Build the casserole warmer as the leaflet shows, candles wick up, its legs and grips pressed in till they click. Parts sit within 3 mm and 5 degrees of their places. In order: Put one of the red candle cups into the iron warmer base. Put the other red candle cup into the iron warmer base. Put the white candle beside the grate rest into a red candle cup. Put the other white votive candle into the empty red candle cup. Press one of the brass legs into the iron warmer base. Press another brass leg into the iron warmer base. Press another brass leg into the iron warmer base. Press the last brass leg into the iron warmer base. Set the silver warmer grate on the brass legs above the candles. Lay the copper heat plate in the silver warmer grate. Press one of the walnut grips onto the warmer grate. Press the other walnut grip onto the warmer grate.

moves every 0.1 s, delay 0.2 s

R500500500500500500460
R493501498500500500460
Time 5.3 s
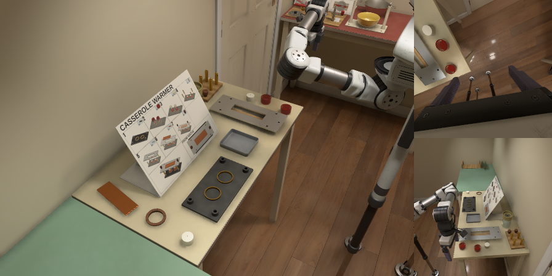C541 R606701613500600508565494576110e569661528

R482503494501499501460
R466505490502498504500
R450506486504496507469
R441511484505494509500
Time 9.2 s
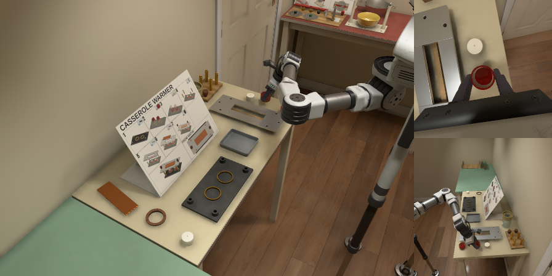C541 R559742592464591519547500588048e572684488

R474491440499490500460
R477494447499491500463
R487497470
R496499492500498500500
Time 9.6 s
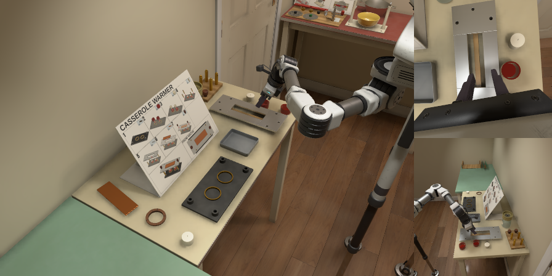C541 R548737567462592514535500594037e585682468

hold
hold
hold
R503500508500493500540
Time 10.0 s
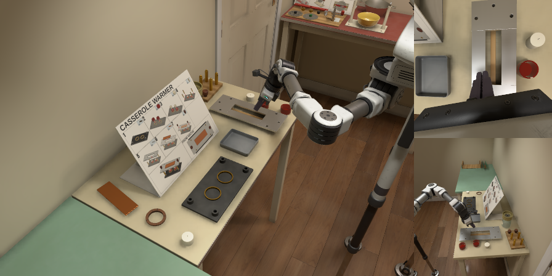C541 R546736563462592513532500595000e586682466

R506500515500485500540
R508499519500479500540
R508498518500474500540
R508498518500472500540
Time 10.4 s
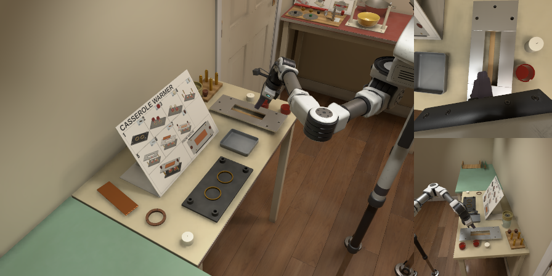C541 R548736567460592507518500598003e580680475

R508499517500472500540
R508499518500472500530e483494543
R509499518500472500500e488479543
R509500518500472500500e492470543
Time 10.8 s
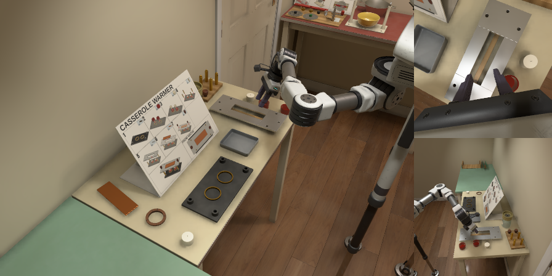C541 R551736574461592491477500597061e571678492

R509500518500472500500e494478541
R510501518500472499500e495486540
R510505517500472499500e497488537
R508510516500477500500e497496530
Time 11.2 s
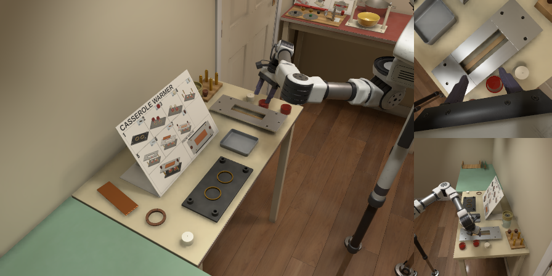C541 R555736582468592475440500580069e568669509

R507514514500483500500e497506524
R504512509500490500500
R501507503
R500502500501500500500
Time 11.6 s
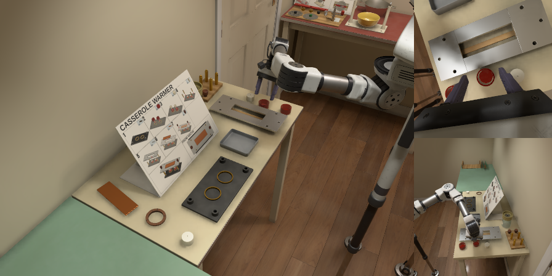C541 R558740588478591466418501557069e567669520

hold
hold
hold
R500508500
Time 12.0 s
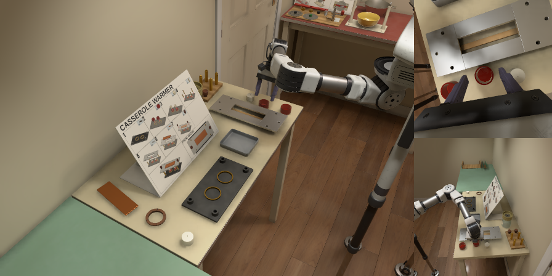C541 R558741589478592467417501556069e567670520

R500515499500501500500
R500518499
R500517500
R500514500
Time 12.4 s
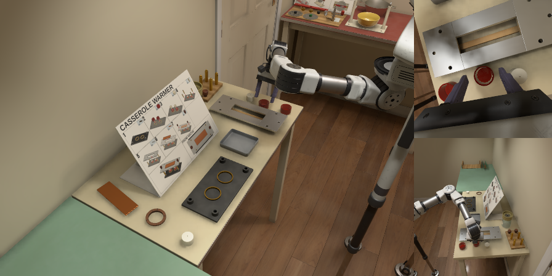C541 R559745588478592467418501557069e567672520

R500510500
R500505500
R500502500
hold
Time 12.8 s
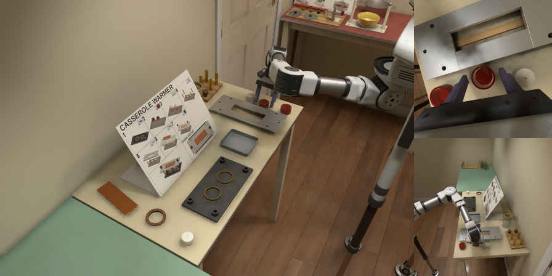C541 R559751588478592467418501557069e566674521

hold
R500499500500500500460
R500499500500500500460
R500500500500500500460
R500500500500500500460
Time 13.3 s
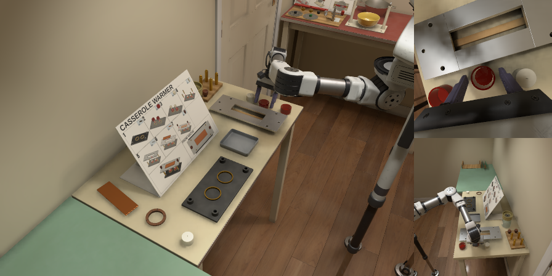C541 R559751588478592467418501557069e566674520

R500500500500500500460
R500500500500500500490
R500498500500500500490
R500489499500500500490
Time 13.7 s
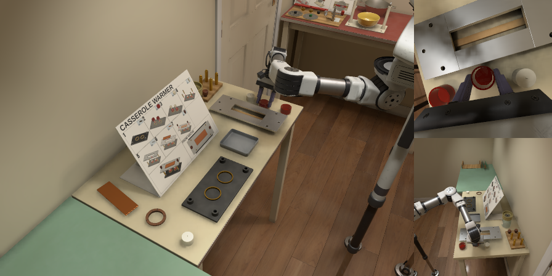C541 R559751588478592467418501557047e566674520

R498479495
R491471480500502500500
R485468465500504500500
R480474453500506500500
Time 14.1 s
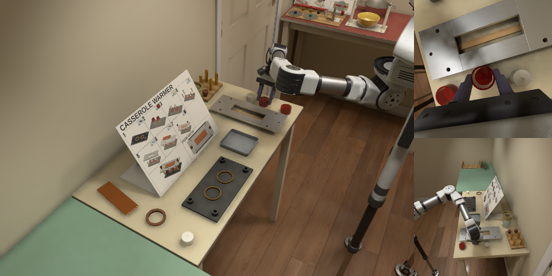C541 R557743585477592467419500558047e567670516

R477482447499507500500
R475488444499507500500
R474492444499507500500
R474495443500508500500
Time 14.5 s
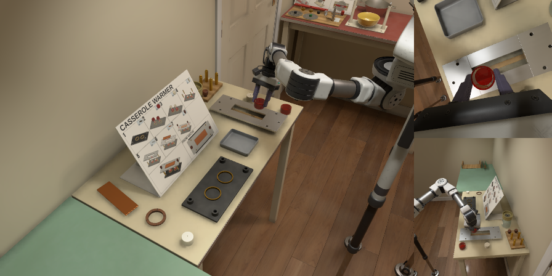C541 R546734560474592470425501567047e574663493

R475497443500508500500e527501450
R475500443500507500500
R475502443499507500500
R474502443499507501500
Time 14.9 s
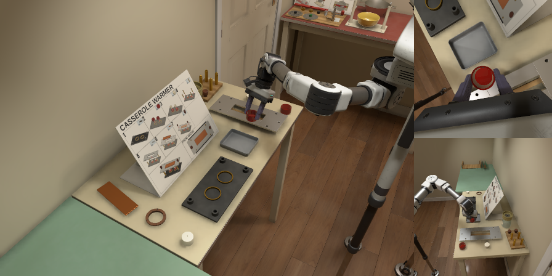C541 R536733535471592473433501575047e586662472

R475503443500508501500
R475505443500508500500
R475506443500507500500
R474507444500507500500
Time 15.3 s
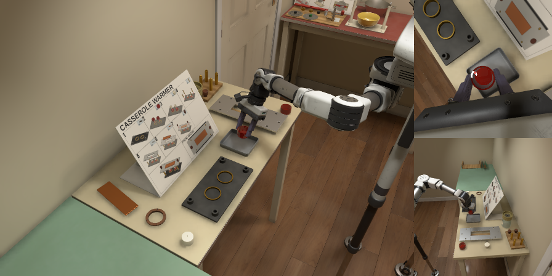C541 R527735514468592476441501581047e599665457

R475508444500507501500
R475510445500507501500
R477511447499506501500
R481512457
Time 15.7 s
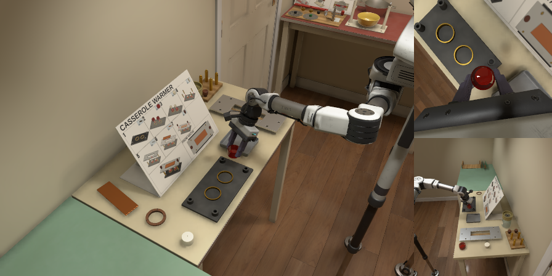C541 R516738490466592480450500587047e608669449

R487512469500502500500
R493508484500501500500
R497504495
R499501500
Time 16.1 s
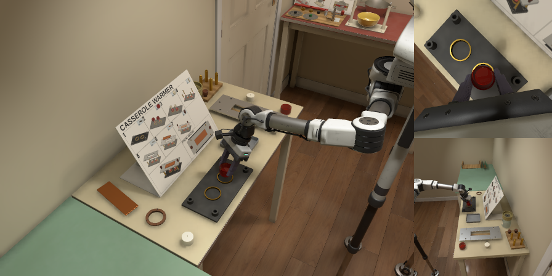C541 R510743476465592481453500588047e610674447

hold
hold
R500505501
R500510502501500500500
R500511501
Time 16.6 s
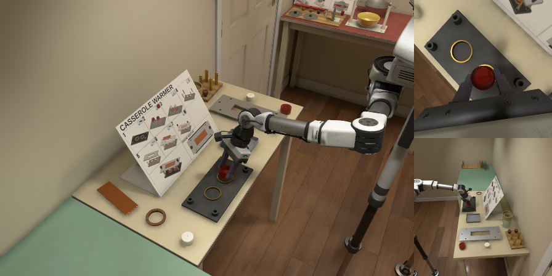C541 R510744476465592481453501588047e610674447

R501509500
R501505500
R500502500
hold
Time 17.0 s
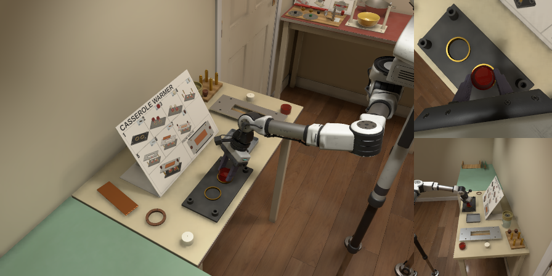C541 R510748476465592482453500588047e610676447

hold
R500500500500500501522
hold
R500500500500500500500
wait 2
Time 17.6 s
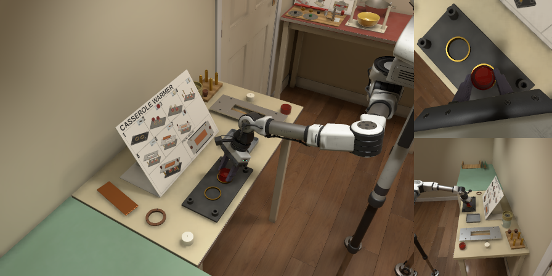C541 R510748476464592482453500588060e610676446

hold
R500498500
R500490500
R502481503
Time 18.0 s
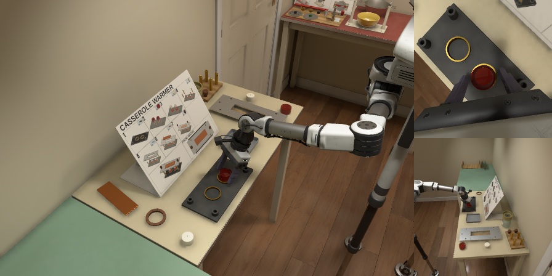C541 R510748476465592482453500588069e610676446

R513479518
R525482535500501499500
R533487546
R536491550500501500500
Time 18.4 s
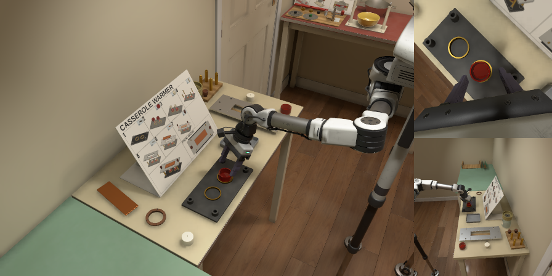C541 R515740483464592482454500589069e611671447

R537494551500502500500
R537496552500502499500
R537497552500502499500
R537498552
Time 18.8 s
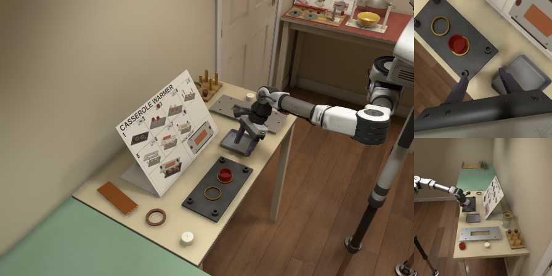C541 R530736505464592482456500590069e610666449

R538499552500501499500
R537499552501502499500
R537500552
R537501551500502499500
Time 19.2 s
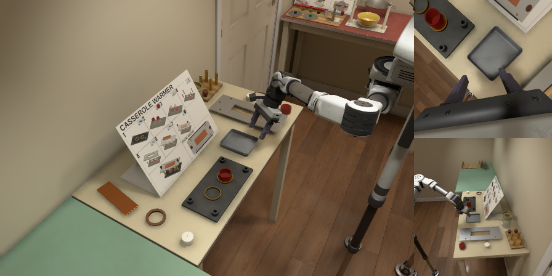C541 R546735527464592483458500591069e601663456

R537501551
R537502551500502500500
R536503552500502500500
R536504552500502499500
